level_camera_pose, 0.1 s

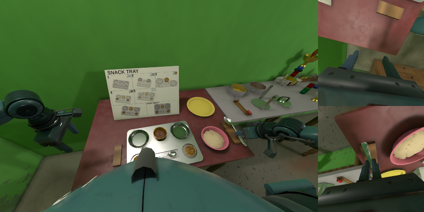R 417 499 281, -9 90 43, -99 -2 -16, 8. L -355 407 199, 0 100 1, 20 1 -98, 70. Base. Camera 549, 0 72 69, 100 0 0
R604625320491590543401498484008 L411602300500600501520501402070 B500500500

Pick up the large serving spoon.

R603619318482593532404491473000
